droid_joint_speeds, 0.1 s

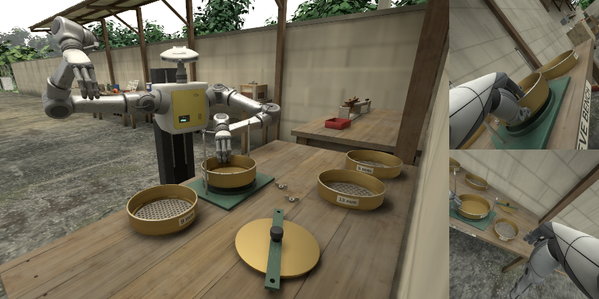R joints -7 91 60 117 100 -104 28, 398 -545 351, 0 0 -100, 100 0 0, 104, tips 9 -10 133, 25 112 135, 7 113 135, -11 113 131. L joints 72 30 -85 115 1 -66 89, 606 -144 63, 45 -28 -85, -70 48 -53, 0, tips 17 -43 134, 26 -62 135, 6 -56 135, -11 -58 132. Torso joints 551. Base. Camera 1340 -701 424, -75 58 -32, 62 78 -2

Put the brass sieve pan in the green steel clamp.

[0.00, 0.00, 0.00, 0.00, 0.00, 0.00, 0.00, 0.00, 0.000, 0.000, 0.000, 0.000, 0.000, 0.000, 0.000, 0.000, 0.000, 0.000, 0.000, 0.000, -0.07, -0.03, -0.02, -0.06, -0.08, 0.04, 0.01, 1.00, 0.000, 0.000, 0.000, 0.000, 0.000, 0.000, 0.000, 0.000, 0.000, 0.000, 0.000, 0.000, 0.000, 0.000, 0.000, 0.00]
